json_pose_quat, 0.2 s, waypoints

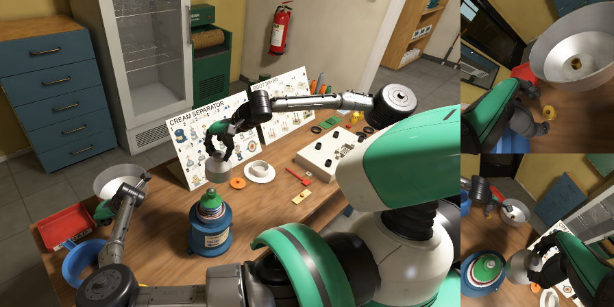R 519 171 1048, 0 1 -100, 82 57 0, 31, tips 15 22 124, 24 69 126, 6 68 125, -10 43 56, -22 42 51. L 569 507 794, -1 0 -100, -66 -75 0, 56, tips 15 -11 124, 23 -82 126, 6 -83 125, -10 -40 66, -22 -39 60. Camera -80 401 1586, 70 -31 -64, -36 -93 6
{"right": {"position": [0.519, 0.171, 1.048], "rotation": [0.002, -0.463, -0.886, -0.003], "gripper": 0.031, "thumb": [0.015, 0.022, 0.124], "index": [0.024, 0.069, 0.126], "middle": [0.006, 0.068, 0.125], "ring": [-0.010, 0.043, 0.056], "little": [-0.022, 0.042, 0.051]}, "left": {"position": [0.569, 0.507, 0.794], "rotation": [0.001, 0.936, -0.352, -0.003], "gripper": 0.056, "thumb": [0.015, -0.011, 0.124], "index": [0.023, -0.082, 0.126], "middle": [0.006, -0.083, 0.125], "ring": [-0.010, -0.040, 0.066], "little": [-0.022, -0.039, 0.060]}}

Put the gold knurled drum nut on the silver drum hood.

{"right": {"position": [0.463, 0.209, 1.090], "rotation": [0.003, -0.463, -0.886, -0.002], "gripper": 0.017, "thumb": [0.017, 0.050, 0.115], "index": [0.021, 0.052, 0.121], "middle": [0.006, 0.055, 0.121], "ring": [-0.010, 0.042, 0.056]}, "left": {"thumb": [0.015, -0.011, 0.125], "middle": [0.007, -0.083, 0.126], "ring": [-0.010, -0.041, 0.066], "little": [-0.021, -0.039, 0.059]}}
